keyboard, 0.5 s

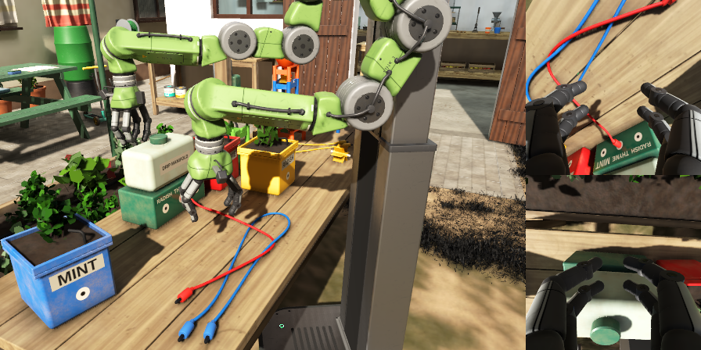R -365 347 1104, 3 100 -1, 35 0 94, 26, tips 18 -21 147, 18 21 146, -18 21 147, -18 -22 147. L -118 423 823, -4 99 11, -93 0 -37, 70, tips 18 43 146, 18 -43 147, -18 -43 147, -18 43 147. Base. Camera 542, 0 38 92, 100 1 0

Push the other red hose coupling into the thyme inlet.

R> w2 L> r1 w2 B -28 -90 -7.0
